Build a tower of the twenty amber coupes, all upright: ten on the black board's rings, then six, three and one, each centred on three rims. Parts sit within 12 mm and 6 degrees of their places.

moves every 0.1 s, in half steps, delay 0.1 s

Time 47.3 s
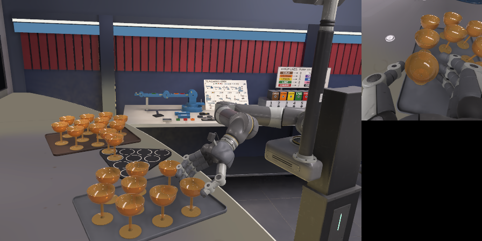C517 R516618465436558449437500578078t500448676i530549678m500550679r470549678e559592598

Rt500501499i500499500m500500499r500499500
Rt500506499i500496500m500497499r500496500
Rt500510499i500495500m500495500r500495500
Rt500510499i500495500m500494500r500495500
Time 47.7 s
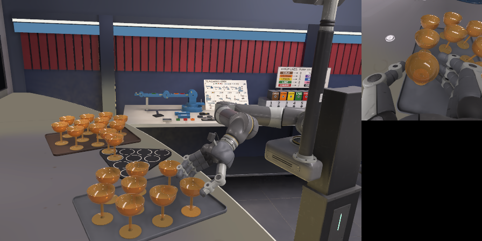C517 R516618465436558449437500578076t500451676i530546678m500551678r470546678e559592598

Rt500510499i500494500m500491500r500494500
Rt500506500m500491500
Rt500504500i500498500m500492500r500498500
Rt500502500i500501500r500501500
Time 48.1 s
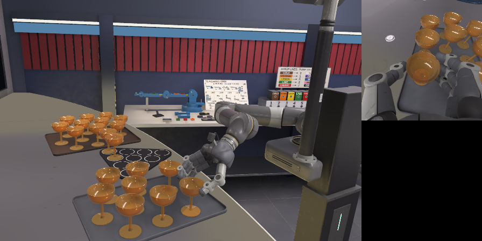C517 R516618465436558449437500578076t500452676i530541678m500552678r470541678e559592598

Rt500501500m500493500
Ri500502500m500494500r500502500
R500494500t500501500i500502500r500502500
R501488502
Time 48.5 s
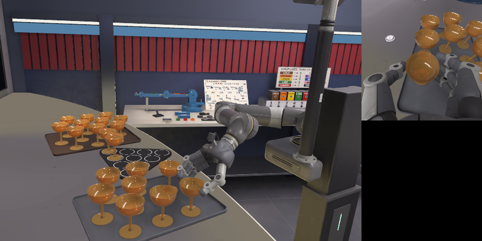C517 R516618465436558449437500578077t500451676i530543678m500551678r470543678e559591598

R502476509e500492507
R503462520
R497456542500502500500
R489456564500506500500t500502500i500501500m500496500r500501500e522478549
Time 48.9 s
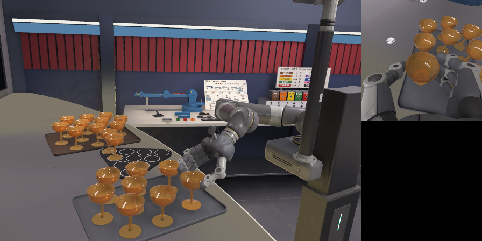C517 R515611470436558449438500578077t500450676i530544678m500550678r470543678e561587602

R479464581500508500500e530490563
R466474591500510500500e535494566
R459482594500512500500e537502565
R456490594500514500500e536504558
